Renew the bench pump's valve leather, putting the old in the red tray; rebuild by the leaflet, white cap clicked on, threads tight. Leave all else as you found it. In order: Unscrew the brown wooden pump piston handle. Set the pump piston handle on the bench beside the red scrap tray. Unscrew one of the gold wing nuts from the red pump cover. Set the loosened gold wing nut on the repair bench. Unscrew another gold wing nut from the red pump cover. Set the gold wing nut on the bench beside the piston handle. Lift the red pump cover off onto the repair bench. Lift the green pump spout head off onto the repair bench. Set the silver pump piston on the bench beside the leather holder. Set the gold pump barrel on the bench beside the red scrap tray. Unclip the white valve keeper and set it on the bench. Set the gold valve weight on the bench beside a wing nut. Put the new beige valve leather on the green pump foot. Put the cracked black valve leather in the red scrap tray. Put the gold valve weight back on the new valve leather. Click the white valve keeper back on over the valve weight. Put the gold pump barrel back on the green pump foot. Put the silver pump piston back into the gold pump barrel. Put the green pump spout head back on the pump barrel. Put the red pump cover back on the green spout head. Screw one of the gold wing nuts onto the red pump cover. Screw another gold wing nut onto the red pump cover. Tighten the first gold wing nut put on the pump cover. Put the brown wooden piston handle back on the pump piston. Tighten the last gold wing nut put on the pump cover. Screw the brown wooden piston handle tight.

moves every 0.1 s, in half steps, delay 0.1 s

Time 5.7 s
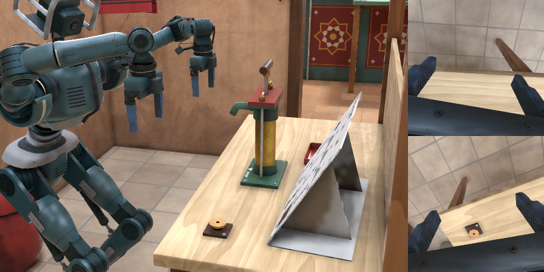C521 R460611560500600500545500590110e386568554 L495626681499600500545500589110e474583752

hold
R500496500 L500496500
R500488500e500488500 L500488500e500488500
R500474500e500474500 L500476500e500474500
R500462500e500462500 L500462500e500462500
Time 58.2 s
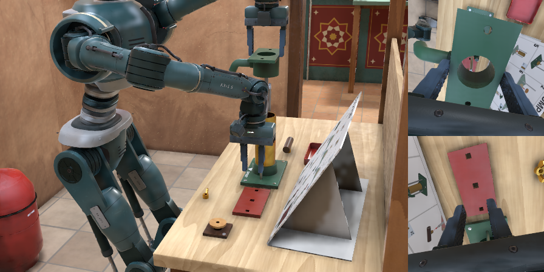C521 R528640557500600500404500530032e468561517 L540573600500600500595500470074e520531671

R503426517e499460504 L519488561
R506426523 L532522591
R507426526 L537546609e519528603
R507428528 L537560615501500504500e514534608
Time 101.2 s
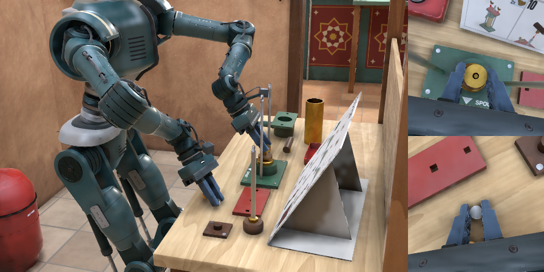C521 R505666554548582469446500416017e455581511 L542647599555582484470501405031e528577677

L500510500
L500510500
L500512500
L500512500
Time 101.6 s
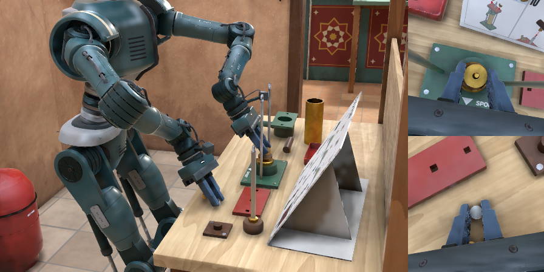C521 R505666554548582469446500416017e455581511 L542649599555582484470501405031e528579677

L500510500
hold
hold
L500502500500500500519
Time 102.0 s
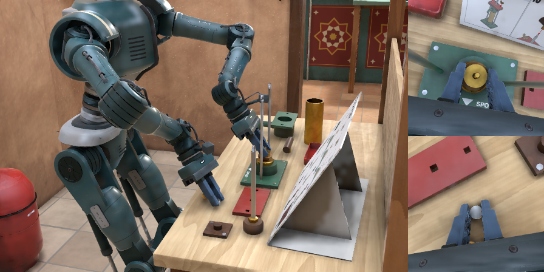C521 R505666554548582469446500416017e455581511 L542651599555582484470501405031e527580677

hold
hold
hold
L498498502
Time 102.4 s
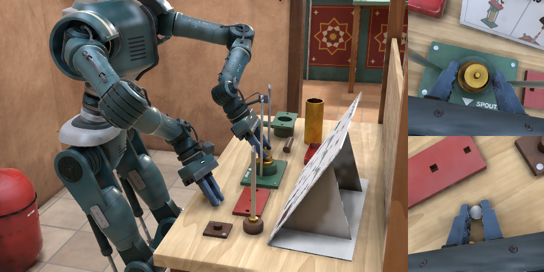C521 R505666554548582469446500416017e455581511 L542651599555582484470501405050e527580677

L489492504
L478484508
L466478510
L461476513
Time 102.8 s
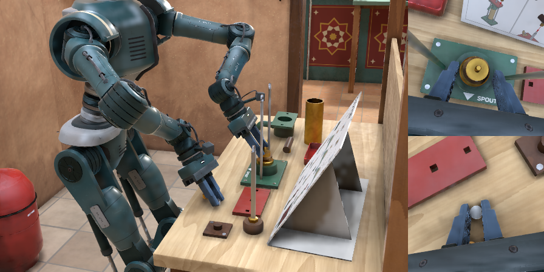C521 R505666554548582469446500416017e455581511 L539649600555582483470501405050e528579677

L472484509
hold
L500500500
hold
R500498500 L498498500500500500532
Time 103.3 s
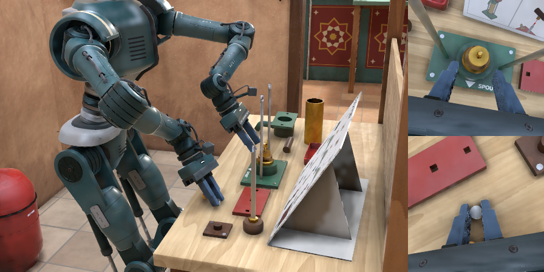C521 R505666554548582469446500416017e455581511 L534646602555582484470501405050e528578678

R500490500 L487492504
R500478502 L471484511
R505462515500498500500 L449472525e503486505
R513450531500496500500 L437460543498498500500e505480515
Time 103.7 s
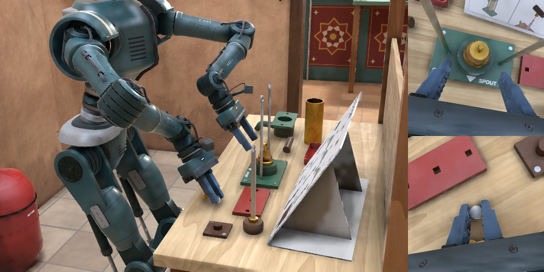C521 R505663554548582469447500415017e454580510 L530644603555582484470501405074e528578678

R520446557500490500500 L456458573495488507500
R528446579500486500500 L487460599489476516500
R534448592500482500500 L528466611483462523500
R536450598500482500500e574484553 L561472609480450531500
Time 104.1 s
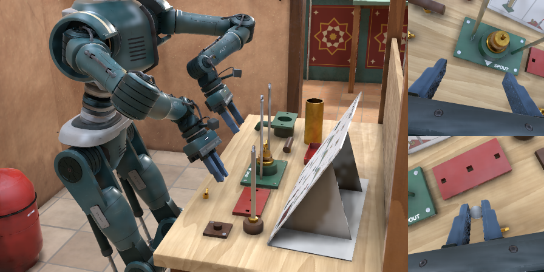C521 R509652567551582473453500412017e461577514 L523635619551585485481493402082e529574689

R536456598500482500500 L586476594479440535500
R541456597500482500500 L601476582479432537500
R547458594500482500500 L611476570481428537500
R552460589500486498500 L614476562485424536500
